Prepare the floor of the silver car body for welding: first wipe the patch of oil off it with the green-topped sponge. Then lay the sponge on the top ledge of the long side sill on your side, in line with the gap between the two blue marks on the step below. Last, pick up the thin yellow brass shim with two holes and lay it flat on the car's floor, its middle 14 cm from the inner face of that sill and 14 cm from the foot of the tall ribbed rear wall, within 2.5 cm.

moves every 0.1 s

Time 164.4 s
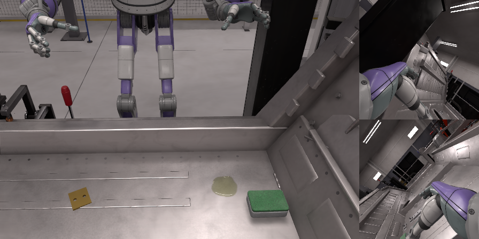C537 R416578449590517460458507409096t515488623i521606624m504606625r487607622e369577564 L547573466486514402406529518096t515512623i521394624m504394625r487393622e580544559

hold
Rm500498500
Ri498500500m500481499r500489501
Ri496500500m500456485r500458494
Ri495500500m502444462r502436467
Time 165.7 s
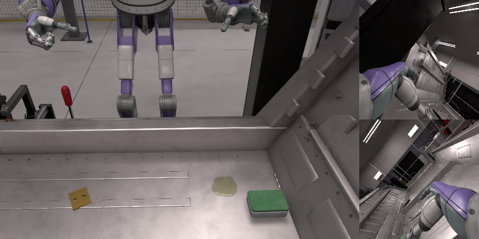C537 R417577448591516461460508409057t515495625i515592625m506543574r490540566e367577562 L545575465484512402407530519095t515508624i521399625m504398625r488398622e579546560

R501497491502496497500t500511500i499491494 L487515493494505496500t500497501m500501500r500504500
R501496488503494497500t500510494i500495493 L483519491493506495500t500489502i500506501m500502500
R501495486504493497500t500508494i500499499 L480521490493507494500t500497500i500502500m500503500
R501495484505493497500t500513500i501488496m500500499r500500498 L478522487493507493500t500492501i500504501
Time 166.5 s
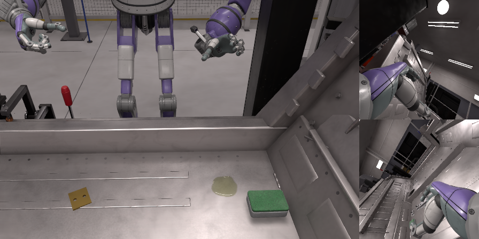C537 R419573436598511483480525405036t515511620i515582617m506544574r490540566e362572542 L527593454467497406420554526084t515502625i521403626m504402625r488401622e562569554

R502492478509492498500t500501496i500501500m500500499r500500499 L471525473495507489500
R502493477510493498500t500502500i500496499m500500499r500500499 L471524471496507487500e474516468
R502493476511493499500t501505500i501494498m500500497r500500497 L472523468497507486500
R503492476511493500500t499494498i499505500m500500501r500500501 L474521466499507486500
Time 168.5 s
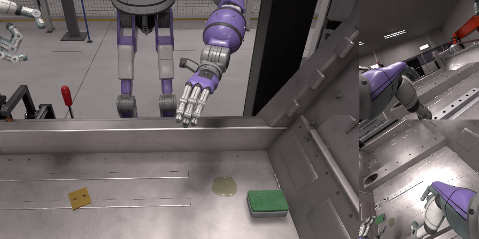C537 R425559394578562506455564437040t515510616i515584616m506544574r490540566e385529481 L503602385471573438512567573088t515505624i521402626m504402625r488401622e539558499

R502495487498504519500 L517481481508498486500
R502496488497504519500 L519481484508497487500
R501497489496504519500 L522482486507496489500
R501498490495503519500 L524483489507494490500
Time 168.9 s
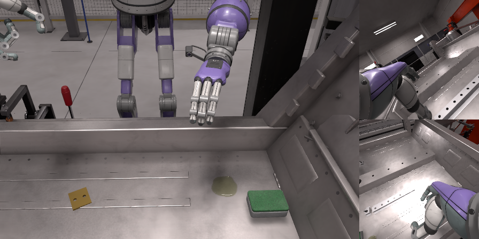C537 R425558389559580499437546438040t515510616i515584616m506544574r490540566e392523477 L512595379487583445519556580088t515505624i521402626m504402625r488401622e537555496

R500499490494503518500 L525481490506493491500
R500500491492502518500 L526481492506491491500
R499500492491501517500 L526481493506489491500
R499501493491500517500 L525481496506487492500
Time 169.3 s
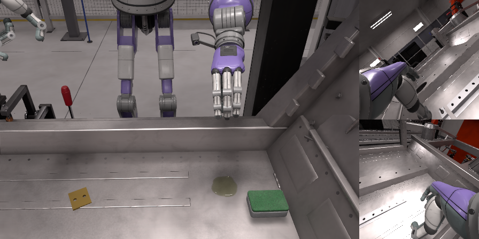C537 R424559385538592489427522436040t515510616i515584616m506544574r490540566e396521476 L523588377504588453514546587088t515505624i521402626m504402625r488401622e536553494

R498502493490499516500 L525480498506486492500
R497503494490498515500 L524481500506485492500
R496503495490498514500 L522482502506485493500
R496503496490497513500 L520482503505484493500
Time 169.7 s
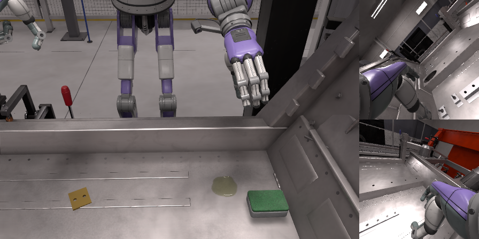C537 R422560382518595476426497433040t515510616i515584616m506544574r490540566e395523477 L533580377522590463500538592088t515505624i521402626m504402625r488401622e535551492

R496504496491497512500 L520483505505484494500
R495504497491496511500e491500502 L518484506504485494500
R496504498492496510500e490496502 L515486506504486495500
R496503499493497508500e490495502 L512488505503488496500
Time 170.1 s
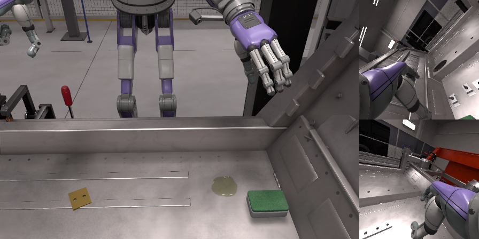C537 R420561380505594465432478430040t515510616i515584616m506544574r490540566e391523478 L541574380535590474483533593088t515505624i521402626m504402625r488401622e533547489

R497504499494497506500e493497501 L509492505503491497500
R498501499495498504500 L506494503502494498500
L502497502
hold
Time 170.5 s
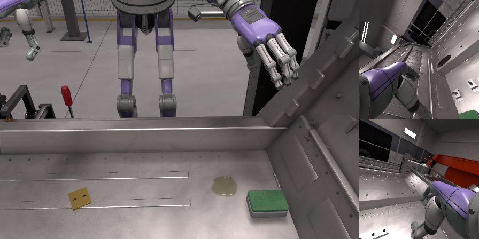C537 R419562380502592460435471430040t515510616i515584616m506544574r490540566e389522478 L543572381539590479477532592088t515505624i521402626m504402625r488401622e532545488

L501500500
hold
R500502500 L500503500
R500507500501500500500e499504499 L500508500e499508500
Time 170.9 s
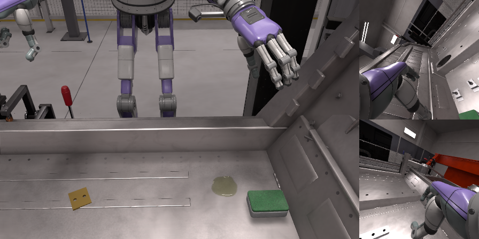C537 R419562380502592460435471430040t515510616i515584616m506544574r490540566e389522478 L543572381539590479477532592088t515505624i521402626m504402625r488401622e532545488

R500514500e498510497 L500514500e498517499
R500519500e496516496 L500519500501500500500e499525498
R500520500e495520496 L500520500e499529498
R500524500e495524496 L499524500e499532499
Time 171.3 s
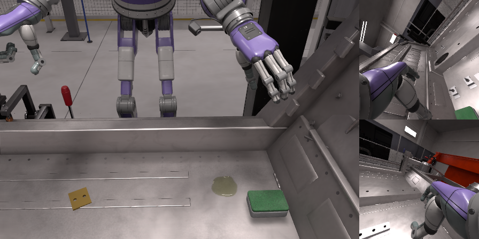C537 R419571380501592461435471430040t515510616i515584616m506544574r490540566e388528477 L543581382539590479477531592088t515505624i521402626m504402625r488401622e531554488

R499526500e496525497 L499527500e498532499
R500525500e496523497 L500525500e499529499
R500522500e497522497 L500522500e499527499
R500520500e497521497 L500520500e500526499
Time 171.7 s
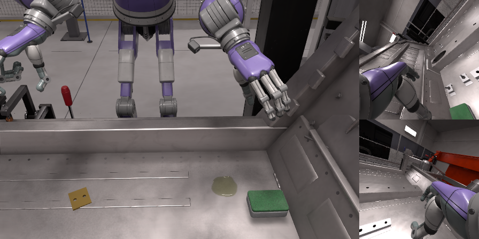C537 R419581380502592461435471430040t515510616i515584616m506544574r490540566e387538476 L543591382539590479477531592088t515505624i521402626m504402625r488401622e531567487

R500520500e497522497 L500521500e499526499
R500520500e497521498 L500519500e500525499
R500520499e498521498 L500520499e499524499
R500520499e498520498 L500520500e499524499
